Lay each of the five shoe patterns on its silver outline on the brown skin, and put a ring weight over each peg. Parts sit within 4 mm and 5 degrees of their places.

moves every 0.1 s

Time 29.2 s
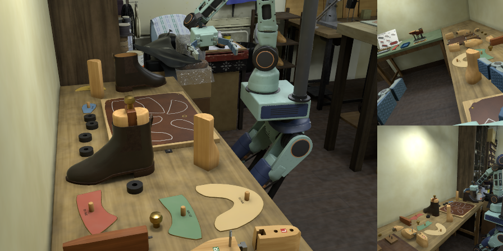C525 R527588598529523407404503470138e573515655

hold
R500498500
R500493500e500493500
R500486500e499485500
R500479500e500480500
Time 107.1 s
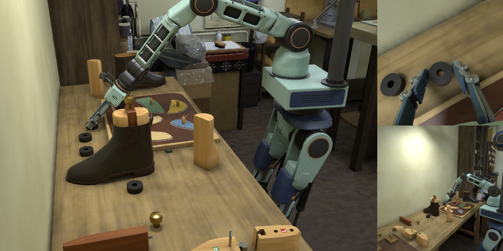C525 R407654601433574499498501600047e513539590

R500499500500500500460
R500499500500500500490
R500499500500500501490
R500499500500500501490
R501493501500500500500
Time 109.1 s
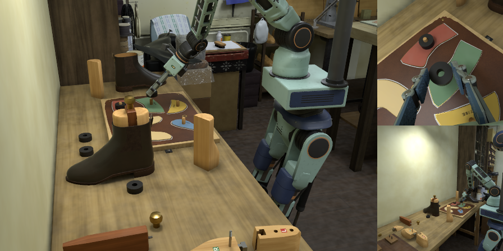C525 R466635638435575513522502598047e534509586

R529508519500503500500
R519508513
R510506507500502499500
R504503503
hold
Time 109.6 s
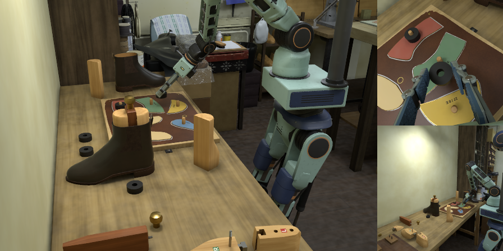C525 R473638643436575515525502597047e531511588

hold
hold
R489500502
R478502504
R474504505
R478503506
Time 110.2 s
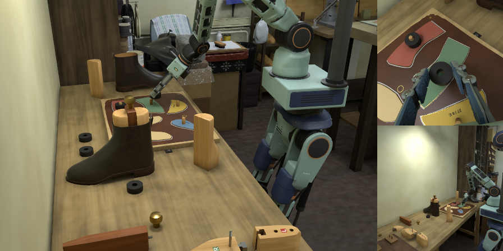C525 R465639645436575515525502597047e529513589

R486503504
R494504502
R499506500
R500507500
R500511500
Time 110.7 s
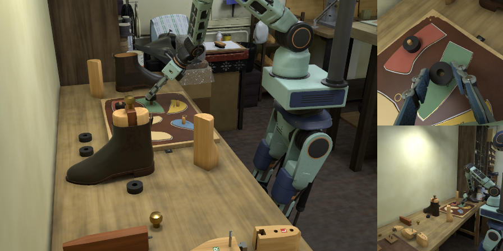C525 R462642646436575515525502597047e526517590

R500514500
R500513500
R500510499
hold
hold
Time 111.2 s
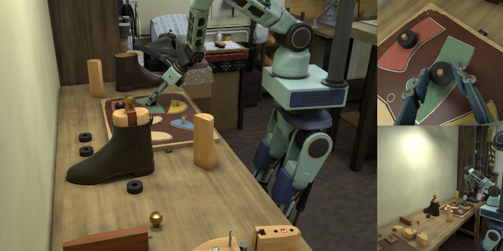C525 R461648646436575515525502597047e522522589

hold
R500500500
R500500500500500500525
hold
hold
hold
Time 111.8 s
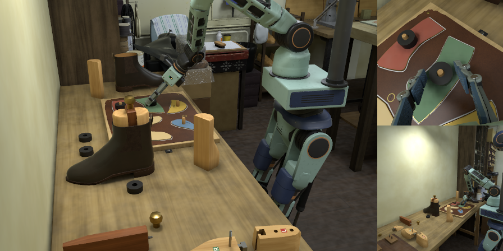C525 R461648646436575515525502597066e522522589

hold
hold
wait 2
R500488500
R499476498500499500500
R492469489500498500500e521474496
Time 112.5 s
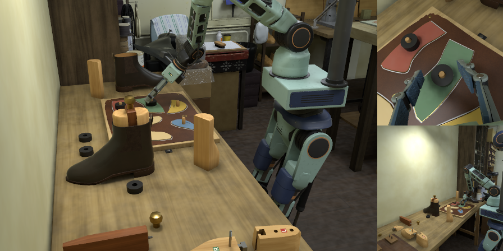C525 R461643645436575515524502597072e525517590

R484469477500496500500e523475492
R477476466501495500500e519482491
R474485461501494500500
R472493458500493500500
R471497457500493501500
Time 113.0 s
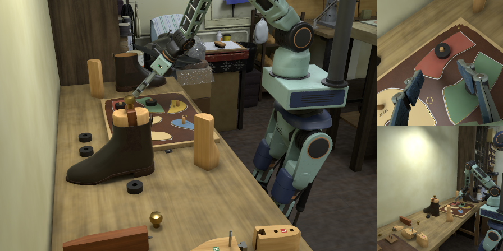C525 R449632628435575509515501599072e534509585

R472499457500493501500
R472501457500493500500
R471502457500493500500
R472504458500493501500
R472505457500493501500
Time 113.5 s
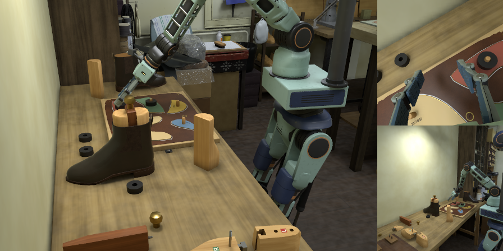C525 R433633604433575501502500600072e532513580

R473506458500493500500
R472507458500493500500
R473508460500494501500
R476509463500494501500
R479510468500494501500
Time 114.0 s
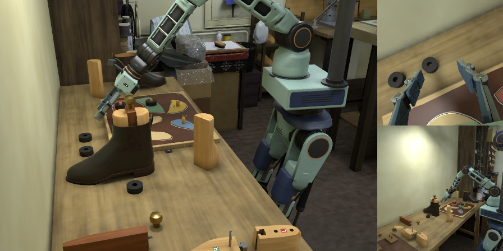C525 R419637582434575493490500599072e525521580

R485509478
R491508486499498500500
R496504493
hold
hold
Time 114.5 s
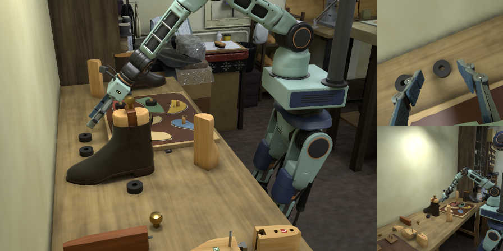C525 R414640575434574491486500599072e522526581

hold
R494504499
R488509498
R485516498500499500500
R485521498
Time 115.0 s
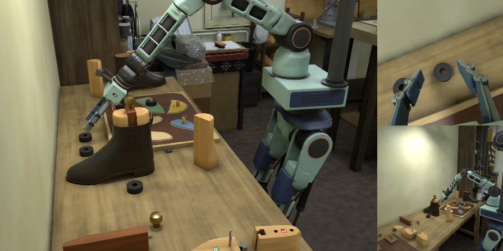C525 R410644575434574490485500599072e519530584

R489522499
R494520499
R498515499500500501500
R499510500
R500505500
